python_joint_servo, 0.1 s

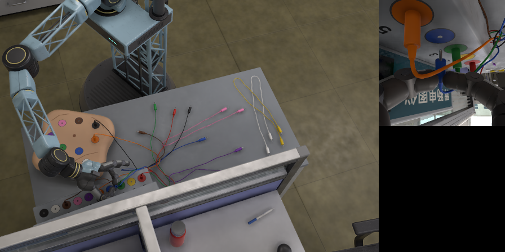R joints 0 96 92 72 -54 66 -149, 618 627 144, -45 58 -68, -83 -54 9, 4, tips 0 -16 157, 30 95 176, 0 11 160, -30 95 176. Torso joints 543. Base. Camera 952 1186 1811, -39 -28 -88, -67 74 6
arm.servo_j([0.005, 1.668, 1.604, 1.258, -0.940, 1.147, -2.595])
arm.gripper.move(0.004)
arm.move_thumb(0.000, -0.016, 0.157)
arm.move_index(0.030, 0.095, 0.176)
arm.move_middle(0.000, 0.011, 0.160)
arm.move_ring(-0.030, 0.095, 0.176)
torso.move(0.543)
base.move(0.000, 0.000, 0.000)

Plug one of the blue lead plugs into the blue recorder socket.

arm.servo_j([0.003, 1.673, 1.599, 1.253, -0.941, 1.144, -2.603])
arm.gripper.move(0.000)
arm.move_thumb(0.000, -0.005, 0.150)
arm.move_middle(0.000, -0.008, 0.148)
